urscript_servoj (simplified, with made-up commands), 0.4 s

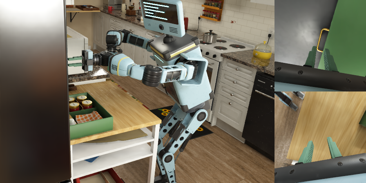R joints 125 50 -88 116 -78 84 106, 452 -177 173, 5 21 -98, 64 74 19, 39. L joints 120 33 -88 86 7 -68 -5, 760 234 361, 97 25 0, 1 -1 -100, 22. Torso joints 425. Base. Camera 863 1782 848, -28 -88 -39, -96 28 6
right: servoj([2.1764, 0.8755, -1.5372, 2.0175, -1.3555, 1.4577, 1.8557])
right: rq_move(165)
left: servoj([2.1016, 0.5818, -1.5329, 1.5057, 0.1145, -1.1789, -0.0951])
left: rq_move(205)
set_torso([0.425])
set_base([0.000, 0.000, 0.0000])

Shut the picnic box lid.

left: servoj([2.0917, 0.5294, -1.5221, 1.3338, 0.1128, -1.0530, -0.1154])
set_base([0.000, 0.000, 0.0002])
